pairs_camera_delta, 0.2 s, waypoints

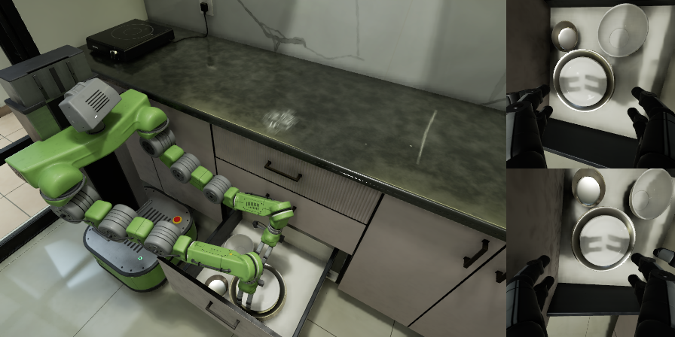R -9 464 1127, 3 60 80, 36 -75 55, 121, tips 18 -68 147, 18 68 147, -18 68 147, -18 -68 146. L 52 354 1238, -22 76 61, 45 -47 76, 121, tips 18 69 146, 18 -68 147, -18 -69 147, -18 69 147. Camera 1515, 0 -70 -71

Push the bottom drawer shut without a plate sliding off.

R: position x=+1 y=-12 z=-12 grip=-1 thumb thumb_x=+0 thumb_y=+1 thumb_z=+0 index index_x=+0 index_y=-1 index_z=+0 middle middle_x=+0 middle_y=+0 middle_z=+0 ring ring_x=+0 ring_y=+0 ring_z=+0 | L: position x=+0 y=-12 z=-12 grip=+1 index index_x=+0 index_y=+0 index_z=+0 middle middle_x=+0 middle_y=+0 middle_z=+0 ring ring_x=+0 ring_y=+0 ring_z=+0
